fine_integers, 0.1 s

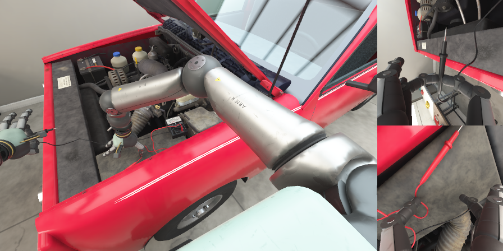R 589 47 1029, 5 11 -99, 43 90 12, 80, tips 0 -50 145, 23 99 132, 0 48 147, -23 103 129. L 686 325 1202, 85 -3 -52, -52 1 -85, 3, tips 0 12 128, 23 -78 145, 0 -8 130, -23 -78 145. Base. Head -25 48. Camera 127 -30 1646, 60 -28 -74, -42 -91 0
58867,4666,102851,6869,30376,1866,7994,0,-4991,14473,2303,9946,13196,0,4773,14687,-2303,10263,12878,68616,32513,120215,-15835,16244,-9208,294,0,1242,12808,2303,-7809,14509,0,-822,13010,-2303,-7824,14476,0,0,0,-4367,8361

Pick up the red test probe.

60641,4473,102754,7111,30249,1949,7957,0,-4923,14518,2303,10308,12841,0,4763,14694,-2303,10270,12870,68644,32476,120205,-15834,16250,-9206,0,0,451,12319,2303,-7832,14469,0,428,12233,-2303,-7832,14469,-1,-13,-4,-4373,8362
